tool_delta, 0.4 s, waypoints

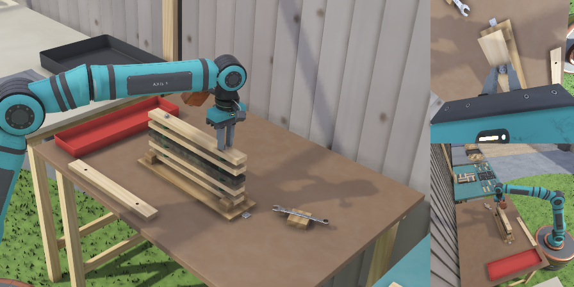R 54 844 1417, 0 100 0, -79 0 -62, 21. Camera 1052, 2 51 86, 100 -3 0

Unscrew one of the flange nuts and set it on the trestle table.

R500501501500500615500
